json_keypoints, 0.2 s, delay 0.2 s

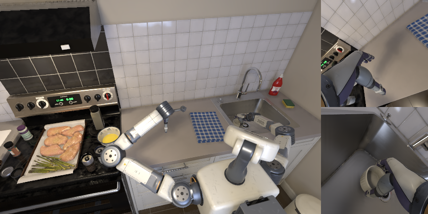R 684 -540 799, 10 0 -99, 99 -1 10, 80, tips 15 0 125, 21 96 126, 4 96 126, -12 93 122, -27 92 108. L 474 199 1162, 0 0 -100, -100 0 0, 96, tips 15 12 123, 21 -106 124, 4 -106 125, -13 -107 122, -28 -104 102. Base. Camera -242 367 1878, 77 -16 -62, -22 -97 -2
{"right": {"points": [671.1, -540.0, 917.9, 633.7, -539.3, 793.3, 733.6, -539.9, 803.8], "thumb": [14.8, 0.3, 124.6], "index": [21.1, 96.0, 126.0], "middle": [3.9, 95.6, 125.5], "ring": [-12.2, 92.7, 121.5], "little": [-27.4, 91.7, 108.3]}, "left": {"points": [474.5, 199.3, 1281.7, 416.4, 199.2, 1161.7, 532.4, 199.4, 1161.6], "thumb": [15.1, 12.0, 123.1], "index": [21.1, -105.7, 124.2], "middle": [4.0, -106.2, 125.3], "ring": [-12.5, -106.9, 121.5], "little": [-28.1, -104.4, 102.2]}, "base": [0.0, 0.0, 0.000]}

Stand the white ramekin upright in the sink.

{"right": {"points": [670.2, -539.9, 895.7, 640.3, -539.7, 771.9, 725.3, -540.2, 780.9], "thumb": [15.0, 30.3, 123.5], "index": [20.4, 84.3, 126.9], "middle": [4.2, 84.5, 124.9], "ring": [-11.4, 87.6, 121.7], "little": [-27.9, 93.1, 107.5]}, "left": {"points": [473.8, 200.0, 1281.6, 415.7, 199.8, 1161.6, 531.7, 200.0, 1161.5]}, "base": [0.0, 0.1, 0.000]}
